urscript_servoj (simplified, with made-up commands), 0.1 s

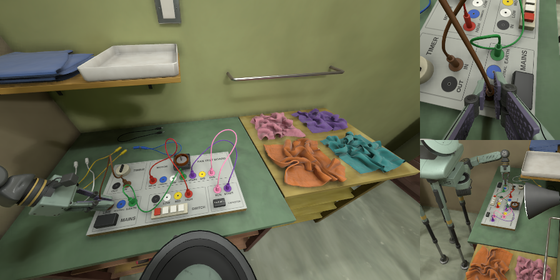R joints -112 84 77 106 57 100 79, 487 285 56, 10 -56 -82, -99 -17 0, 12. Torso joints 558. Base. Camera 236 -16 513, 72 -13 -69, -18 -98 0
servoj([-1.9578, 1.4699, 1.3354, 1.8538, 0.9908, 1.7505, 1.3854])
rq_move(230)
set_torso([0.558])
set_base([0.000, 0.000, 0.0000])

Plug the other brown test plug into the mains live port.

servoj([-1.9592, 1.4531, 1.3565, 1.8591, 1.0176, 1.7383, 1.3933])
rq_move(241)
